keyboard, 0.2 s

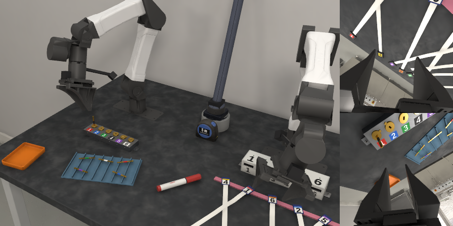R -276 641 1105, -6 87 -50, 70 -32 -64, 33. L 242 638 699, -38 91 -17, 92 34 -22, 75. Camera 749, 0 51 86, 100 0 0

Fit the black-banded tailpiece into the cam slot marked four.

R> d5 w7 i1 q12 j8 x3
